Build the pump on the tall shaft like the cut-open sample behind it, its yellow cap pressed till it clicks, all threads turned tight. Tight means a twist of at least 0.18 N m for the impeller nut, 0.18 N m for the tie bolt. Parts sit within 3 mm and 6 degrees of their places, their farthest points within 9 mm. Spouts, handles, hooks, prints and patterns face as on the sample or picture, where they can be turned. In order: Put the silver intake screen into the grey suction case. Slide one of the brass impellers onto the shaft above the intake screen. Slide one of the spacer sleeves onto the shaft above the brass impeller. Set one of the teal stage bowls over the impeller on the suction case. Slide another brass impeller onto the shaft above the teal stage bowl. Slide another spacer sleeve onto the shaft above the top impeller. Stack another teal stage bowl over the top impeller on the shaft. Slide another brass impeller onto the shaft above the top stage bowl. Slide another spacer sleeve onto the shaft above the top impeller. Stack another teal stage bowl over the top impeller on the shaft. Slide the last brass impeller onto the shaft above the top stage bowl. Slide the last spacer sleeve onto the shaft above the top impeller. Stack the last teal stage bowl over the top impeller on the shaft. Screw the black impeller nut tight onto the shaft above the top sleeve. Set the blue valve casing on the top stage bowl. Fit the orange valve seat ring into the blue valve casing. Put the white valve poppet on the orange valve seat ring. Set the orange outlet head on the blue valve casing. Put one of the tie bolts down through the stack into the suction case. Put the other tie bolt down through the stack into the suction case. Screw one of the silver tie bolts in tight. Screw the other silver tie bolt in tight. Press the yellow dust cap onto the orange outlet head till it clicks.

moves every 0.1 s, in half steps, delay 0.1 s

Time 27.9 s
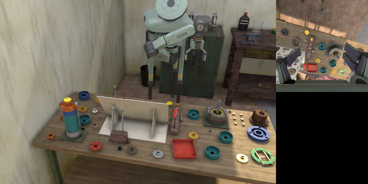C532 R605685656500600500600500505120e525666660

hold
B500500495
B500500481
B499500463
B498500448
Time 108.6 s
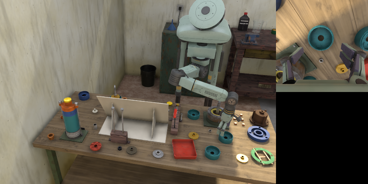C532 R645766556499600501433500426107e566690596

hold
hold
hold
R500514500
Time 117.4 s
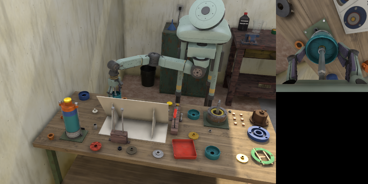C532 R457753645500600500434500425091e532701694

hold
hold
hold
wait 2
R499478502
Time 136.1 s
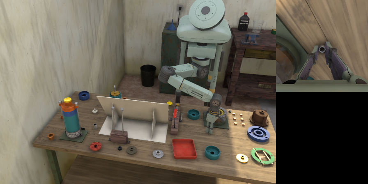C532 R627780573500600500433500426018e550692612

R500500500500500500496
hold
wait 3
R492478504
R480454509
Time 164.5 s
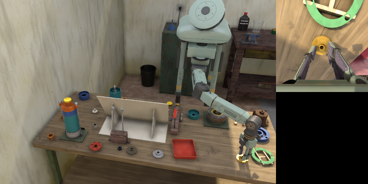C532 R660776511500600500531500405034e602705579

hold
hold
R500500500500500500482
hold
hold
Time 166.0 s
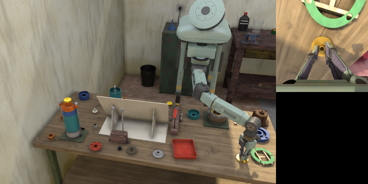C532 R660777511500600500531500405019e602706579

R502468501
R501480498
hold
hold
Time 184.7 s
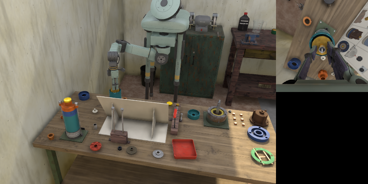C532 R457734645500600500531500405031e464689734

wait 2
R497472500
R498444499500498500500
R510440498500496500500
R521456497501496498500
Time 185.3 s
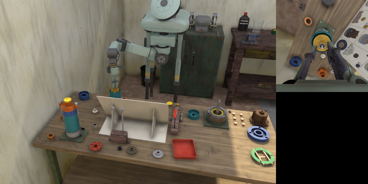C532 R458725645500600500532500405031e466685733

R540480492501496498500
R561498489501494498540
R575512485500494500540
R584520484500494500540
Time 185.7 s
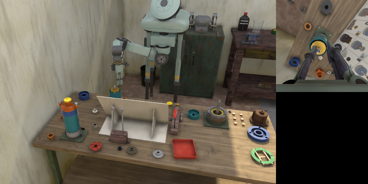C532 R468723643501600500535500406034e466683731

R589524483500494497540
R592528483500492497540
R592530483501492498540
R596532481501494498540e502496463
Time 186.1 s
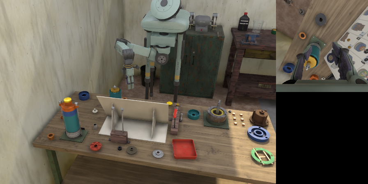C532 R487728640501600501540500408066e466683727

R598532480500494500537
R596530481498492499500
R599532481498492499500
R595530480500494500500
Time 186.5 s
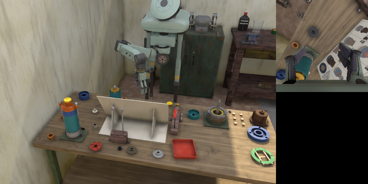C532 R509735636501600501545500411102e467683717

R596530481500492500500
R600530479498492499500
R598530480498494499500
R598528480499492502500
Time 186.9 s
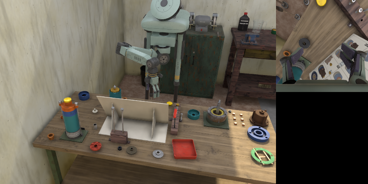C532 R530742632500600500549500413108e470682702

R599528478499492502500
R600528479498492499500
R600526479498492499500
R598526480498492499500
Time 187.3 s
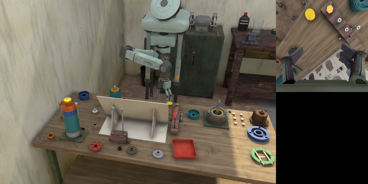C532 R552748628499600500554501416108e478682684

R596524478498490499500
R598526480498490499500
R598526480500492500500
R595528480500492500500
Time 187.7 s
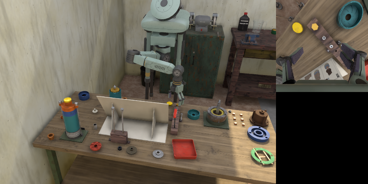C532 R573754624499600500560501420108e491684666

R592530480498492499500
R588534479498492499500
R583536481500492497500
R577538483500492497500
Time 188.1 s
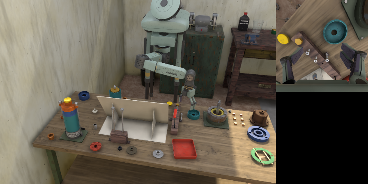C532 R593761620499600500565501424108e508687652

R566538487498494499500
R550532490498496499500
R526518493
R510506498
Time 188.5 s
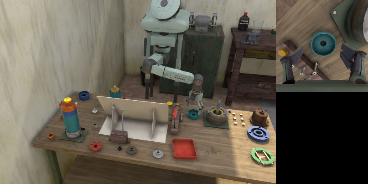C532 R606769617499600500568501426108e521693645

hold
hold
R498514499
R498530499
R500538500
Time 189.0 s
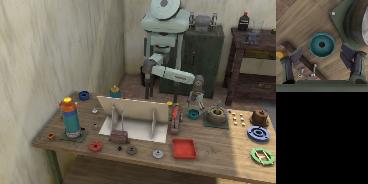C532 R606770617500600500568500426108e522694644

R500538500
R500530500
R500520500
R500508500
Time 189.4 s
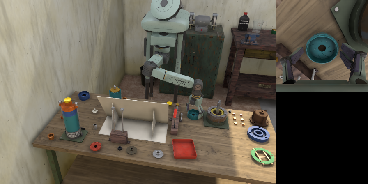C532 R606778617500600500568500426108e522698644

hold
R500500500500498500480
hold
hold
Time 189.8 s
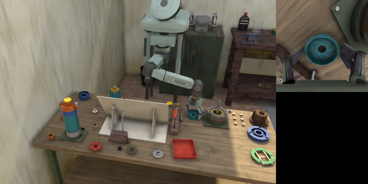C532 R606779617500600500568500427108e522698643

hold
hold
hold
R500500500500500500495
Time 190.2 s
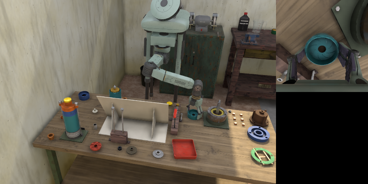C532 R606779617500600500568500427091e522698643

hold
hold
hold
R495474506
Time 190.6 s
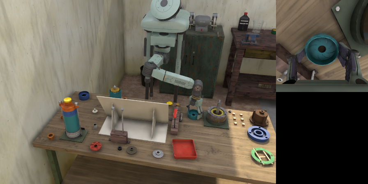C532 R606779617500600500568500427091e522698643

R485446511499502502500
R466422513
R446412515497502503500
R429416514497504503500
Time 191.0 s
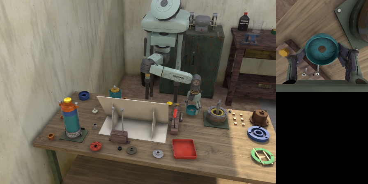C532 R599765620499600498567500426091e515690648

R419426516
R408434517499504502500
R402444518500504503500
R401452519500504503500e425492565
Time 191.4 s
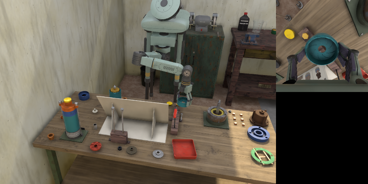C532 R583752623498600497565499424091e503683657

R398458519500506503500e425512565
R395462520e427512572
R394464521500504500500
R397464521500506500500
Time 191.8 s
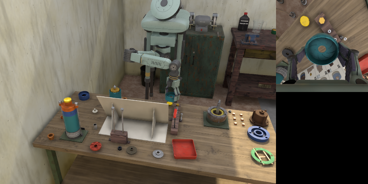C532 R560744627497600497563500422091e486683672

R395464520500506503500
R392466520502506501500
R393466523
R396466522500504500500e470492589
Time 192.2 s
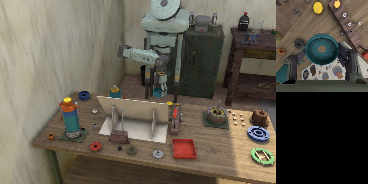C532 R538737631497600497560500420091e474684691

R394466521500506500500e478486589
R394466521502506501500e482492581
R393466523502506501500
R396468522500504500500
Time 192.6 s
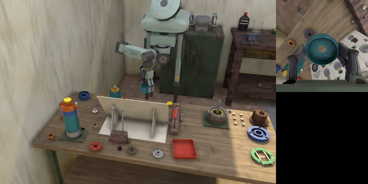C532 R514730635497600498557500418091e468683710

R397470521501504498500
R397470521501504498500
R393472523500506500500e499498548
R393474523500504500500e503488547
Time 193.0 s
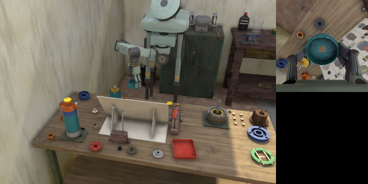C532 R491724640498600498554499416091e465685723

R393478523503504500500e503490537
R401488519e502496525
R405498514500504500500e508482522
R421508510500502500500e506484515
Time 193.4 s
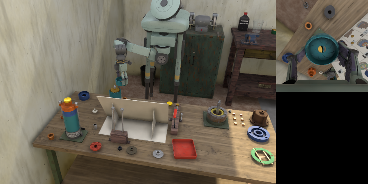C532 R468721644500600500552500415091e466684731

R438512509500502500500e501500506
R466510503e499504502
R489502501500500500500
hold
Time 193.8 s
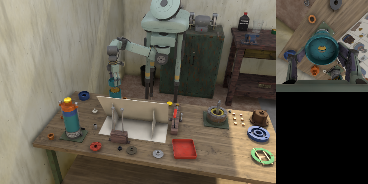C532 R457724645500600500551500414091e466683733

hold
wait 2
R503496500
hold
R501494498
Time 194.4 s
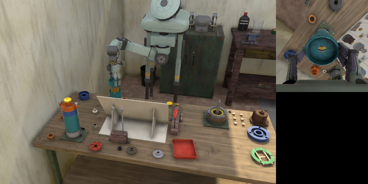C532 R457724645500600500551500414091e466683733

hold
hold
hold
R502508501500504500500
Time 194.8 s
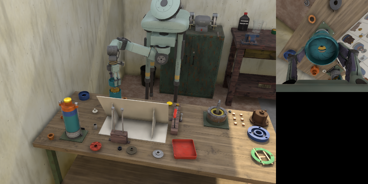C532 R457723645500600500551500414091e466683733

R500520503500506500500
R499536502500504500500
R500548500500502500500
R500546500
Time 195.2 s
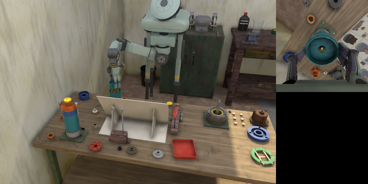C532 R457730645500600500548500412091e465685734

R502534501
R500522503
R500514500
R500506500
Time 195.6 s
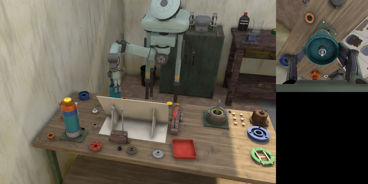C532 R457738645500600500548500412091e464689735

hold
hold
R500504500500500500512
hold
hold
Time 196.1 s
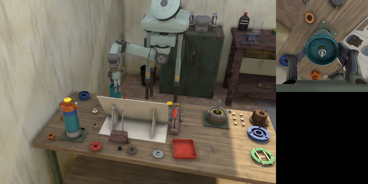C532 R457738645500600500548500412092e464690734

hold
hold
hold
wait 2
R500476500
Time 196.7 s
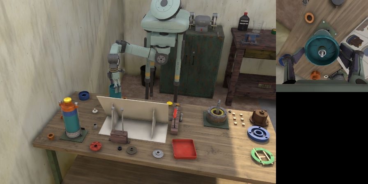C532 R457738645500600500548500412103e464690734

R498450499
R503440503500496500500
R511446506500494500500
R533460507500492500500
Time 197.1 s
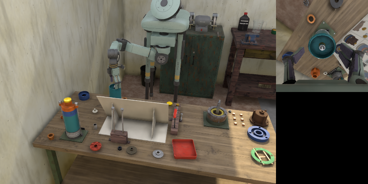C532 R458728646500600500550500413103e465686734

R559474507500488500460
R580490504501486498460
R595502498501486498460
R606510494501484498460
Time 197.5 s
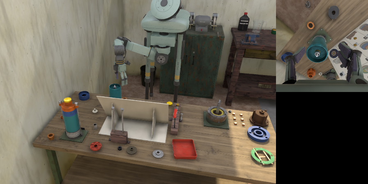C532 R472724647500600500557500418094e466683735

R607514493500482500460e502490478
R609518491501482498460e502490473
R610520490501482498460e499494463
R610520490500480497500e500496456
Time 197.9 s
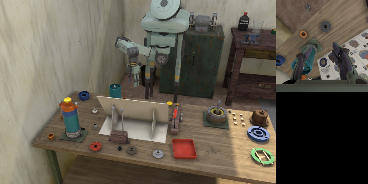C532 R495727646499600501568501426059e467681731

R610520490500480497500
R608520489500480497500
R608522489500480500500
R610522490500480500500
